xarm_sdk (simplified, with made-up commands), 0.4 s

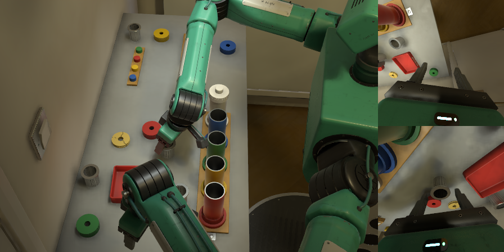R 522 41 63, 32 -12 -94, 34 94 0, 71. L 474 399 210, 17 -4 -99, 25 97 0, 71. Camera 267 815 1085, 15 -63 -76, -97 -24 1
right.set_servo_cartesian([522.5, 41.1, 62.7, -179.9, 20.1, 160.0])
right.set_gripper_position(547)
left.set_servo_cartesian([474.4, 399.1, 210.2, -180.0, 9.8, 165.4])
left.set_gripper_position(545)

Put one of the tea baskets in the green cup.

right.set_servo_cartesian([522.7, 40.9, 62.6, -179.9, 20.1, 160.5])
right.set_gripper_position(361)
